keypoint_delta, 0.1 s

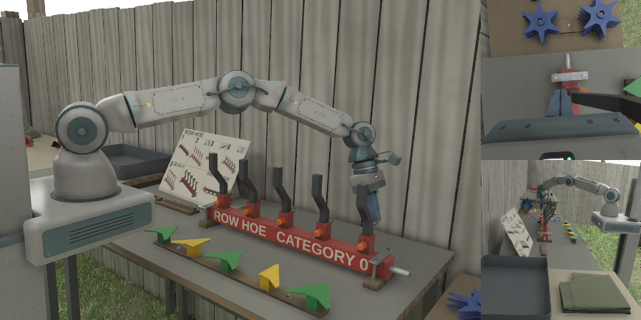R 370 389 1078, 22 95 -23, -65 -4 -76, 1. Base. Camera 552, 0 22 98, 100 -2 0

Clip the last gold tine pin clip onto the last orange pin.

R501504497496500497502501504 B500500500
